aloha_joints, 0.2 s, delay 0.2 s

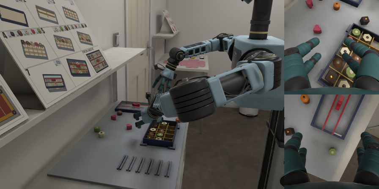R joints 105 86 -116 122 -101 56 -76, 462 -314 944, 38 18 -91, 42 -91 0, 112, tips 19 -66 131, 19 66 131, -19 66 131, -19 -66 131. L joints 83 51 -111 119 -134 22 -56, 464 30 905, 40 -65 -65, -85 -52 1, 48, tips 19 32 131, 19 -32 131, -19 -31 131, -19 32 131. Torso joints 710. Base. Camera 250 999 1364, 22 -92 -32, -97 -23 1
[1.444, 0.892, -1.936, 2.070, -2.340, 0.392, -0.985, 0.43, 0.019, 0.032, 0.131, 0.019, -0.032, 0.131, -0.019, -0.031, 0.131, -0.019, 0.032, 0.131, 1.840, 1.496, -2.028, 2.128, -1.757, 0.973, -1.331, 1.00, 0.019, -0.066, 0.131, 0.019, 0.066, 0.131, -0.019, 0.066, 0.131, -0.019, -0.066, 0.131, 0.710, 0.000, 0.000, 0.000]

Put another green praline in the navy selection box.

[1.439, 0.659, -1.846, 1.690, -2.234, 0.463, -0.908, 0.43, 0.019, 0.032, 0.131, 0.019, -0.032, 0.131, -0.019, -0.031, 0.131, -0.019, 0.032, 0.131, 1.840, 1.498, -2.028, 2.129, -1.757, 0.972, -1.333, 1.00, 0.019, -0.066, 0.131, 0.019, 0.066, 0.131, -0.019, 0.066, 0.131, -0.019, -0.066, 0.131, 0.711, 0.000, 0.000, 0.000]
